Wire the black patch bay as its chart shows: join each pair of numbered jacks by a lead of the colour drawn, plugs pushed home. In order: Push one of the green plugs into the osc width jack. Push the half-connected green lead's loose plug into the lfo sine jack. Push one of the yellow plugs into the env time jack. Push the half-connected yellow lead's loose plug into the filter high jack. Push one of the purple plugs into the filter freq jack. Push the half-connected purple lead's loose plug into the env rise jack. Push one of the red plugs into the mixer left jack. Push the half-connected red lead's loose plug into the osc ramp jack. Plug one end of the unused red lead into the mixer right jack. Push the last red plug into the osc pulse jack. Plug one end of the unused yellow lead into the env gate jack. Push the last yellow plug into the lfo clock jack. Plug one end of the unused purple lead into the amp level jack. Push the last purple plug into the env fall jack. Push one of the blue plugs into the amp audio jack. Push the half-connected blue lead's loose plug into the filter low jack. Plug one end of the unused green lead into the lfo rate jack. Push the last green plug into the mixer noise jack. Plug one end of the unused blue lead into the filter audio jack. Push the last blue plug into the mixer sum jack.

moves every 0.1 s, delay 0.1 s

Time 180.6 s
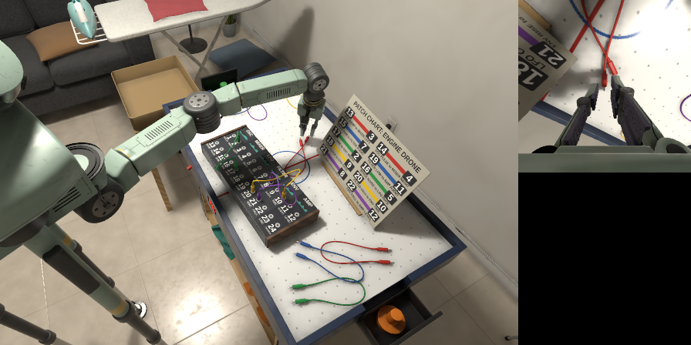C551 R547706468504599511407500538021e461651428

R507517515506500497500
R503517509504500498500
R501513504
R501509501
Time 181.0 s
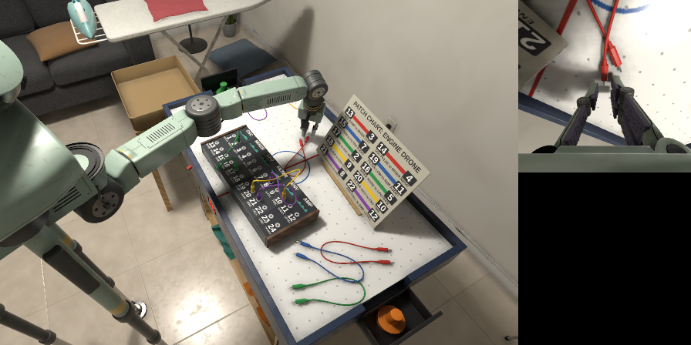C551 R549712473507598517407500537021e461654427

hold
R499502498499500501500
R497501495496500502500
R496501491493500502500
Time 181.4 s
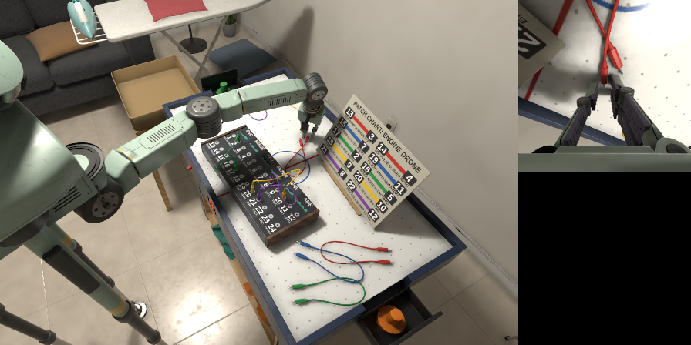C551 R549715473506598517407500537021e461655427

R496501489492500503500
R496501489493500503500
R496502490494500503500
R496502491494500503500
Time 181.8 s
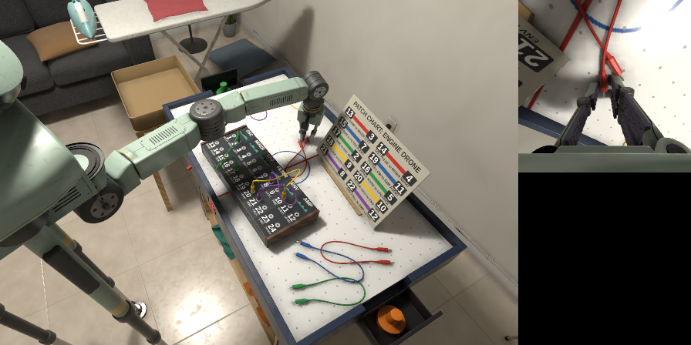C551 R547715469503600507407500537021e464655425

R498501493495500502500
R498501495497500501500
hold
R499500499499500500500
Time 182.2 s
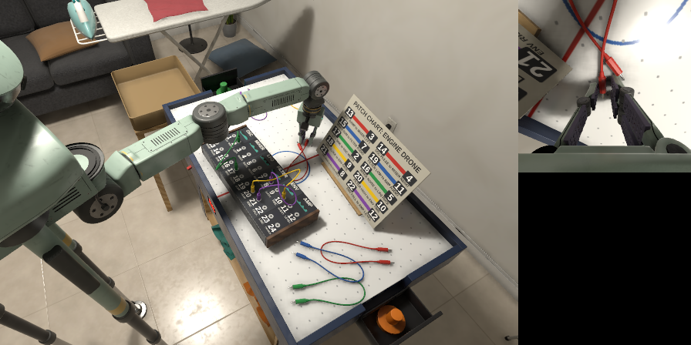C551 R546716466500600501407500538021e467655422

hold
hold
hold
R502500500501497501500
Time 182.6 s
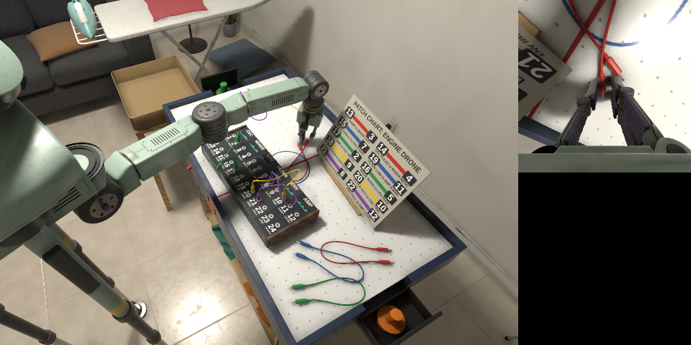C551 R546716466500600500407500538021e467656422

R503500499501495501489
R503500499
R501500500
hold
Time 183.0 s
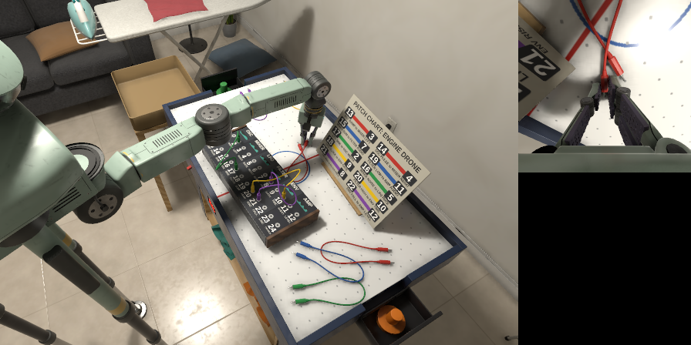C551 R547716466500600501406499533011e469655419

hold
R502500504503499499500
R504499507505499498500
R505499509506500497500
